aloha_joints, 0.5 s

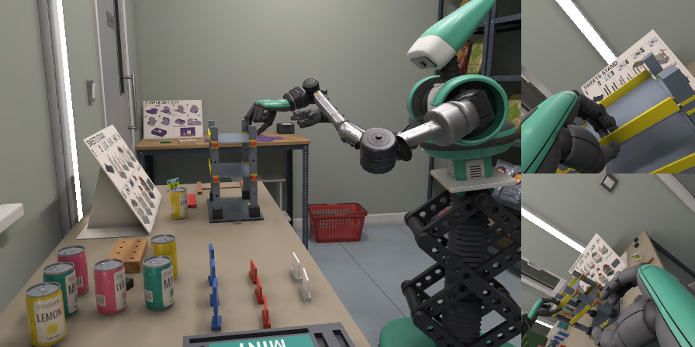R joints 26 43 17 89 114 -72 34, 534 -328 1080, 0 100 1, 100 0 -9, 37, tips 15 21 125, 24 72 126, 7 73 126, -10 40 66, -21 39 60. L joints 74 27 -50 97 6 -92 58, 668 148 1069, 45 17 -88, -83 -29 -48, 4, tips 15 -37 123, 24 -56 125, 6 -57 125, -10 -43 56, -22 -42 51. Torso joints 219. Base. Camera 443 1552 1229, 14 -97 -20, -99 -14 -2
[1.298, 0.463, -0.874, 1.700, 0.112, -1.597, 1.012, 0.04, 0.015, -0.037, 0.123, 0.024, -0.056, 0.125, 0.006, -0.057, 0.125, -0.010, -0.043, 0.056, -0.022, -0.042, 0.051, 0.452, 0.744, 0.305, 1.546, 1.992, -1.264, 0.592, 0.38, 0.015, 0.021, 0.125, 0.024, 0.072, 0.126, 0.007, 0.073, 0.126, -0.010, 0.040, 0.066, -0.021, 0.039, 0.060, 0.219, 0.000, 0.000, 0.000]

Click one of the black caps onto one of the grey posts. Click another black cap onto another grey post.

[1.333, 0.448, -0.856, 1.688, 0.128, -1.621, 0.983, 0.17, 0.015, -0.030, 0.124, 0.024, -0.062, 0.126, 0.006, -0.063, 0.125, -0.010, -0.041, 0.062, -0.022, -0.040, 0.056, 0.452, 0.744, 0.305, 1.546, 1.992, -1.264, 0.592, 0.38, 0.015, 0.020, 0.125, 0.024, 0.072, 0.126, 0.007, 0.073, 0.126, -0.010, 0.040, 0.066, -0.021, 0.039, 0.060, 0.219, 0.000, 0.000, 0.000]
